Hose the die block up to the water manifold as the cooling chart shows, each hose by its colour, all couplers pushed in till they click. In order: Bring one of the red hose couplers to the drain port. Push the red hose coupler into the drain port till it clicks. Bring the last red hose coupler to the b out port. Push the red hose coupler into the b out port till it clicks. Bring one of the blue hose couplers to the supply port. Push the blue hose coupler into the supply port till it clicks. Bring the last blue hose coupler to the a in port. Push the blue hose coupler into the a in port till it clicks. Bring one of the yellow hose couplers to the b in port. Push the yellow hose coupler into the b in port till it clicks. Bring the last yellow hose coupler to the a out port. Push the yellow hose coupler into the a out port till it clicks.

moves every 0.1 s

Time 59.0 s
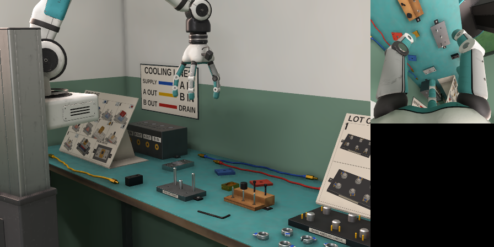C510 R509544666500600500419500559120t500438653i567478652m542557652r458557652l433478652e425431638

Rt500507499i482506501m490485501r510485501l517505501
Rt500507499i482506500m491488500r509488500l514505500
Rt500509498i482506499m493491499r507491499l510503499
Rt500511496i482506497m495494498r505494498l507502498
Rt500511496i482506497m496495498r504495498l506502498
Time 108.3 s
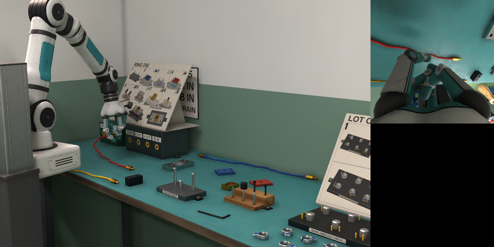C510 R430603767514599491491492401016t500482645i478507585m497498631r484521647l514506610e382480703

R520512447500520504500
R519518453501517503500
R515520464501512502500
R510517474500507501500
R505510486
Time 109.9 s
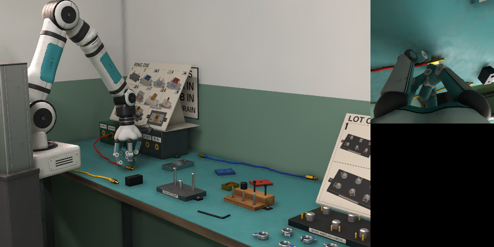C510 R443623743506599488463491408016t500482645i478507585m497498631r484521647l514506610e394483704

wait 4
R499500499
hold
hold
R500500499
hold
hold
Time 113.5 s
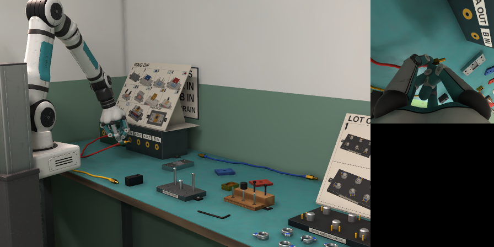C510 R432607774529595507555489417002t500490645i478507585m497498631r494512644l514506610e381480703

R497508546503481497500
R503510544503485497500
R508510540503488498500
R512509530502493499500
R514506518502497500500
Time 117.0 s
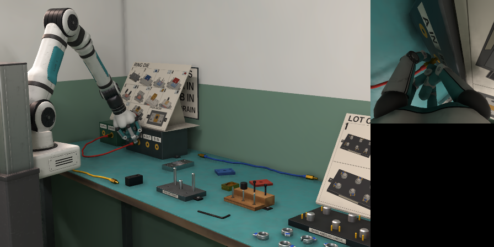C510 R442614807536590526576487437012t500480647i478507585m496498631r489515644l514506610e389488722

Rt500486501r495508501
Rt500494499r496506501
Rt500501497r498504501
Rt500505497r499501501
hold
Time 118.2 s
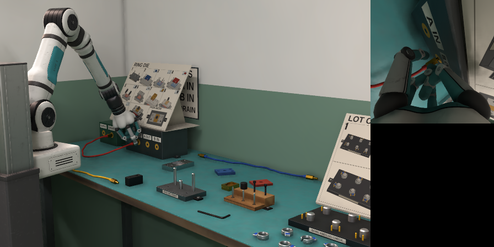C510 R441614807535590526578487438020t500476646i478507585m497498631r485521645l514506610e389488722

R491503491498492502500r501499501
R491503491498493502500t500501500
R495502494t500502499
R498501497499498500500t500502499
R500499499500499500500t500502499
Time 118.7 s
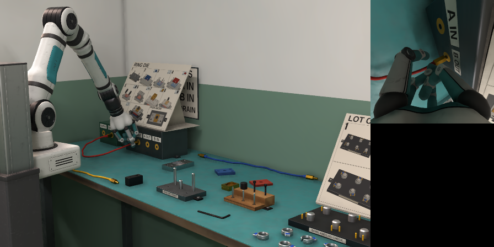C510 R437616804531591526584487447018t500477646i478507585m497498631r486520646l514506610e388487720

hold
Rt500511499r505494500
R500499499t500516497r508490496
Rt500525485r510487492
Rt500527477r509487491
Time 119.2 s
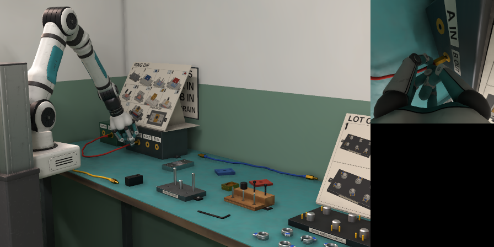C510 R437616804531591527584487447002t500491642i478507585m496499630r492512643l514506610e388487720

Rt500525480r508487490
Rt500524483r507486490
hold
Rt500521483r507484489
hold
Rt500520483
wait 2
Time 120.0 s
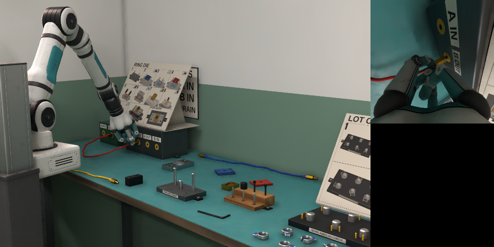C510 R437616804531591527584487447002t500495642i478507585m494501630r493514643l514506610e388487720

R500498501
R500498504
R502498505
R504498504500500500500
hold
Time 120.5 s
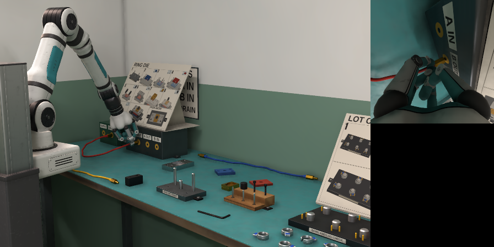C510 R437615805531591526584487447002t500496642i478507585m494501630r489513644l514506610e388488721

hold
hold
R504499501
R506498502
R507498503
R508498504
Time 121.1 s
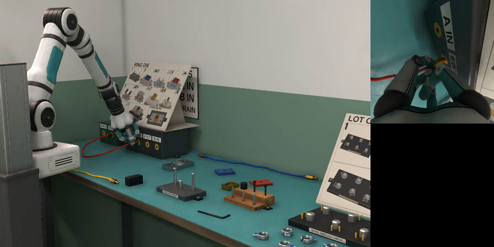C510 R438615805531592526584487447002t500495642i478507585m494501630r488512644l514506610e389488721

R508498504
R508499505
R508499505
hold
hold
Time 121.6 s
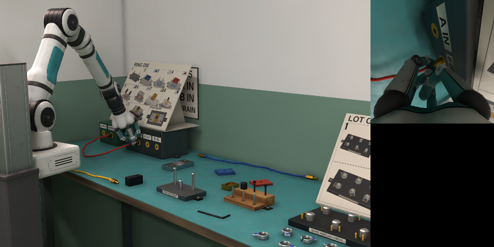C510 R439615806531592526584487447002t500495642i478507585m494501630r488512644l514506610e389488722

hold
R502499500
R499499497
R497500495
R495499494
hold
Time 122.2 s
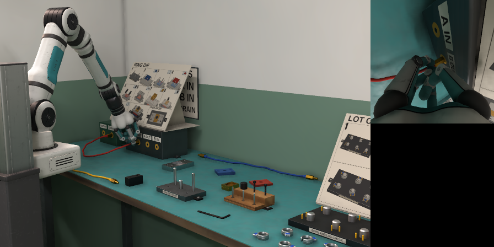C510 R438615806531591527584487447002t500496642i478507585m494501630r490514644l514506610e389488721

hold
hold
R498499496t500490501r495506499
Rt500487503
Rt500487503r493505499
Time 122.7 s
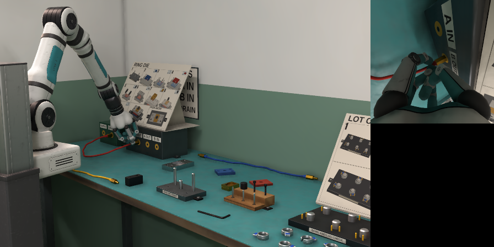C510 R437615805531591527584487447010t500487643i478507585m496499631r488518642l514506610e388487720

Rt500490501r492508503
Rt500498498r497504503
Rt500503497r499502503
Rt500505497
Rr501499501
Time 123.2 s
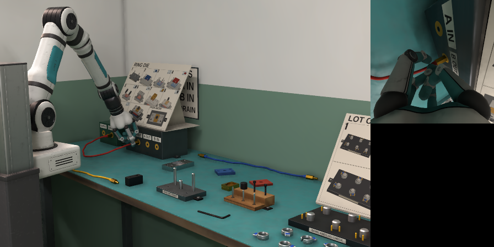C510 R437615805531591526584487447014t500485641i478507585m497498631r484522646l514506610e388487720

hold
hold
R498487496t500501500
R497475491500499500500t500500501
R502468479500495500500
R510470467500491500500t500499501
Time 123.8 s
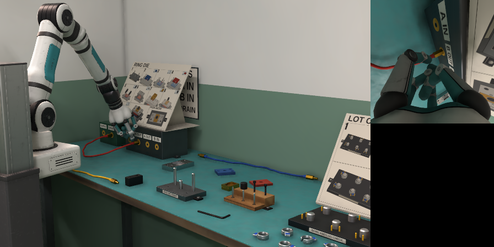C510 R437607801530591527585487449014t500485642i478507585m497498631r484522646l514506610e385483713

R518480460500489500500t500499501
R521490460499488500500t500499502
R522496461499487500500t500498502
R522496462499486500500t500498502
R522496461499486500500
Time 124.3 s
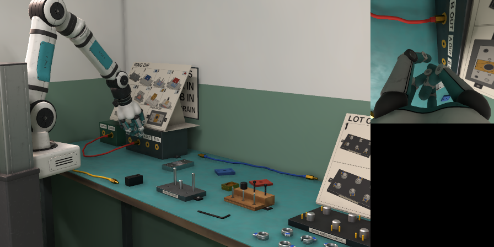C510 R448601780523592533595487470015t500483644i478507585m497498631r484522646l514506610e384479698

R522496462499486500500
R524497462499486500500
R526496462499485499500
R532497464499482499500
R540498470499478499500
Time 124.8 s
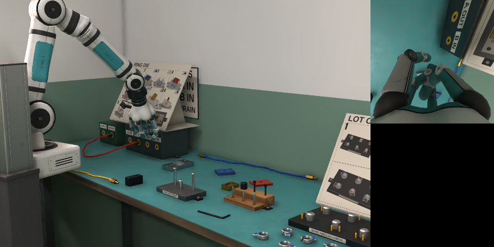C510 R461599761514592538599486498016t500482645i478507585m497498631r484522646l514506610e387479692

R549499479499475499500
R556500492499473499500
R559501503499472499500
R559502511499472499500
R556503515499474499500
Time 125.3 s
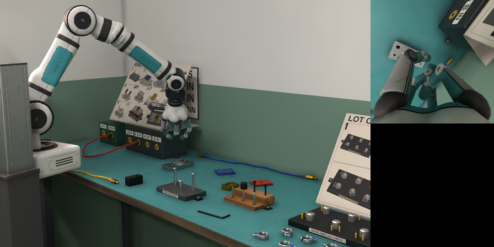C510 R490599758495592538588486546016t500482645i478507585m497498631r484522646l514506610e413489700

R550507519500476498500
R546509522501478498500
R540514526500480498500
R534520530500482498500
R527521530501485499500
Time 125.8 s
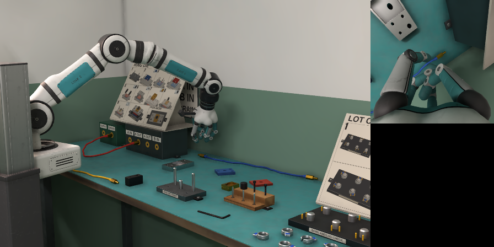C510 R514606771481593533562485577016t500482645i478507585m497498631r484522646l514506610e437514712

R520518524501489499500
R511510515501493499500
R503503507
R500499501
hold
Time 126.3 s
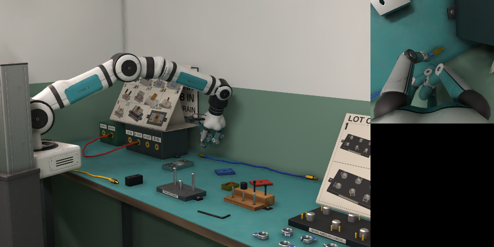C510 R519612779478592531553485583016t500482645i478507585m497498631r484522646l514506610e444528717

hold
R498503503500500499500
R494510509
R491516513
R489519514
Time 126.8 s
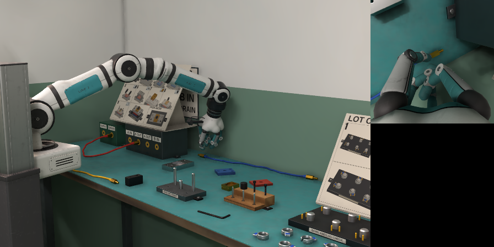C510 R517616782478593531553484583016t500482645i478507585m497498631r484522646l514506610e443529718

R492519512
R495517506500500499500
R498512502
hold
hold
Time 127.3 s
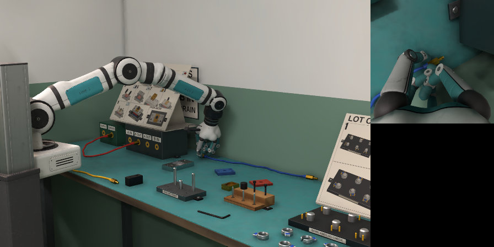C510 R515624785479593531553484584016t500482645i478507585m497498631r484522646l514506610e444531721

hold
hold
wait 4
R498499499t500510500r505494500
Rr507491498
R499498500t500508500r507491497
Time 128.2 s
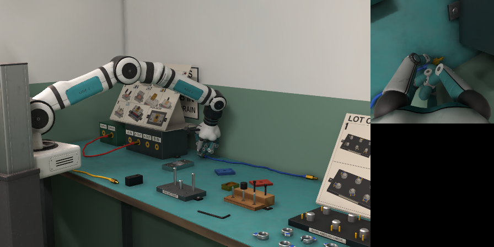C510 R515624785479593531553484583006t500490646i478507585m497498631r489516646l514506610e443531721

Rt500503500r508489495
Rr507490495
Rt500503498r507490494
Rt500508494r507489493
hold
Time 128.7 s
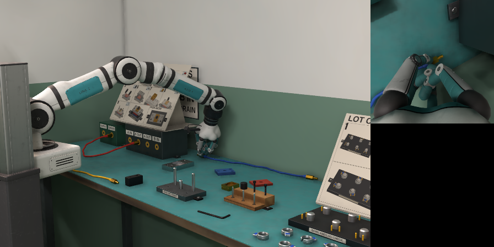C510 R515624786479593531553484583002t500490646i478507585m497498631r492511644l514506610e443531721

Rt500510493
Rt500511492
Rt500511493
hold
R499497499500501500500
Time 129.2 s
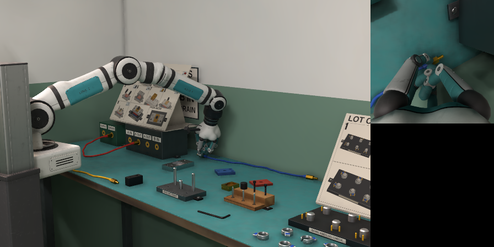C510 R515624786479593531553484583002t500491645i478507585m497498631r493512644l514506610e443531721

R499486499500506500500
R497472498500512500500
R489461491500517500500
R480459483500519500500
R469467474500517500500
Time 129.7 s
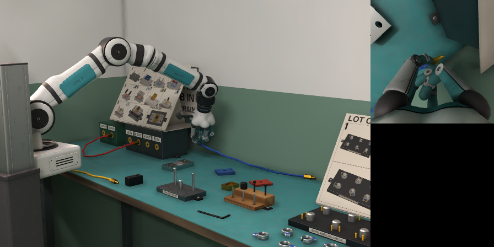C510 R510608781488593536573484567002t500491645i478507585m496498631r493512645l514506610e435514716

R462479467500513501500
R459486464499510501500
R458488464499509501500
R457488464499509501500
R457487464499509501500
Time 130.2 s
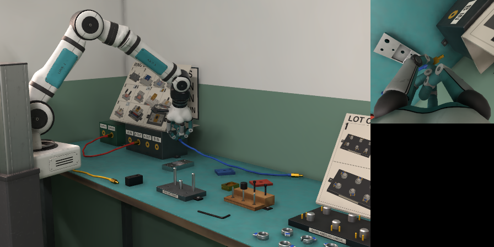C510 R488601762495593537584485551001t500491644i478507585m496499631r494513645l514506610e415491703

R458487464500509500500
R458488465500509500500
R455489468499510501500
R452489475499511502500
R450491492499512501500
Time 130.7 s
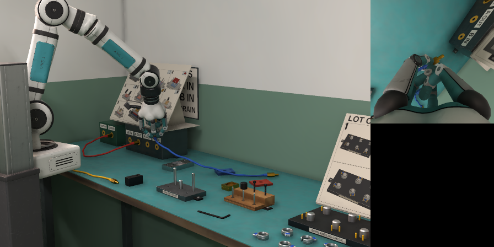C510 R464595746501593537593485534002t500491644i478507585m496499631r494513645l514506610e389479690

R449494509499513501500
R450497522500513501500
R453499529500513501500
R455499532500513501500
R456499533500513501500
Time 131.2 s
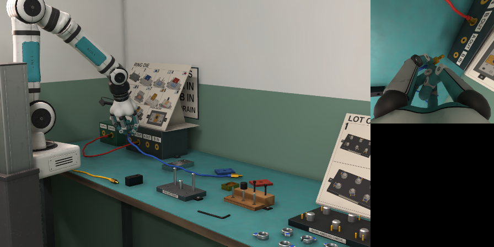C510 R438594759510593535598485510002t500491644i478507585m496499630r495513645l514506610e371477682

R457500535501512502500
R458501537501512502500
R461503539500510501500
R464505541500509501500
R468507544501508501500
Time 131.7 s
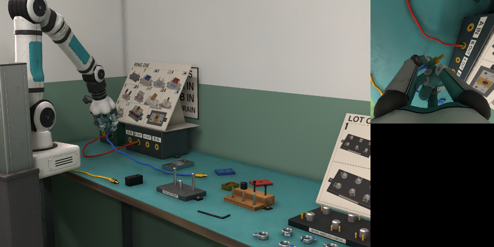C510 R417596780516593532599486491002t500492644i478507585m496499630r495513645l514506610e372477684

R470508545501507501500
R471508546501506501500
R472508546501506501500
R472509546501506501500
R472509546501506501500
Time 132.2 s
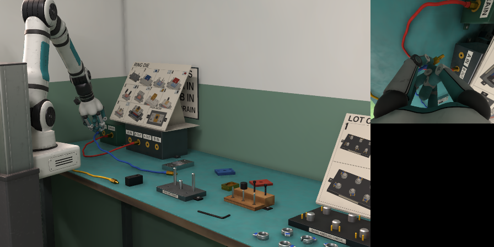C510 R401601805519593531597487480001t500492644i478507585m496499630r495513645l514506610e376480704

R472508546501506501500
R472508545501506501500
R474509546501507500500
R476509547501510500500
R480509549501515501500
